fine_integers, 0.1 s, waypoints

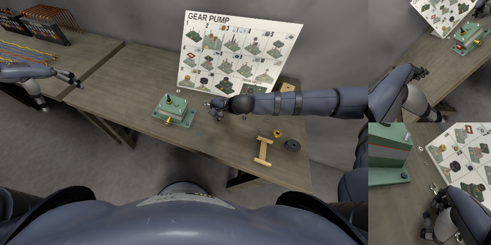R 500 -144 868, 0 0 -100, 94 34 0, 15, tips 17 26 107, 17 69 108, 6 43 74, -10 40 66, -22 39 60. L 400 399 1093, 0 0 -100, -87 50 0, 96, tips 15 12 123, 21 -106 124, 4 -106 125, -13 -107 122, -28 -104 102. Base. Head 1 58. Camera 119 2 1405, 52 1 -85, 2 -100 0
49963,-14392,86814,-18084,-25663,6,1538,1725,2555,10651,1699,6863,10794,610,4323,7448,-994,4009,6627,-2164,3938,6007,40021,39909,109330,15761,-27175,57,9600,1509,1201,12308,2107,-10566,12423,402,-10620,12530,-1251,-10690,12154,-2811,-10437,10222,0,0,0,226,10189

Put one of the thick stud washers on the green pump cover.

49904,-14376,86117,-18151,-25611,47,1563,1744,2505,10635,1668,6808,10746,679,4346,7435,-996,4011,6549,-2125,3866,5969,40025,39906,109366,15760,-27178,50,9600,1509,1201,12308,2107,-10565,12424,401,-10619,12530,-1251,-10691,12154,-2811,-10437,10222,5,1,5,225,10188
